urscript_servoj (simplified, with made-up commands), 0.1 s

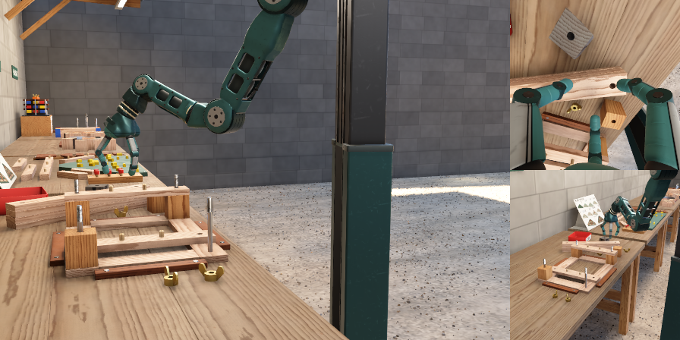R joints 27 23 91 23 -81 146, 526 -179 115, 1 -1 -100, -98 -18 -1, 77, tips 0 -47 152, 40 23 152, -41 24 152. Torso joints 783. Base. Camera 173 1365 306, -2 -99 -13, -100 2 0
servoj([0.4693, 0.4066, 1.5946, 0.4035, -1.4150, 2.5443])
rq_move(122)
set_thumb([0.000, -0.047, 0.152])
set_index([0.040, 0.023, 0.152])
set_middle([-0.041, 0.024, 0.152])
set_torso([0.783])
set_base([0.000, 0.000, 0.0000])

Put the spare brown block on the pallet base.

servoj([0.4931, 0.2845, 1.7932, 0.4774, -1.5477, 2.4685])
rq_move(121)
set_index([0.041, 0.024, 0.152])
set_middle([-0.042, 0.024, 0.152])
set_base([0.000, 0.000, 0.0001])
